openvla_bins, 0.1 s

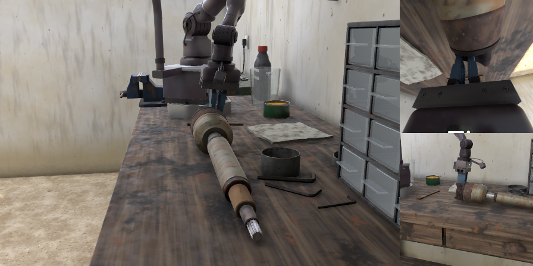R 43 -70 1034, -11 94 32, -99 -6 -14, 10. Camera 1169, -2 -97 -25

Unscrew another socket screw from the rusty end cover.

129 129 129 124 115 167 0
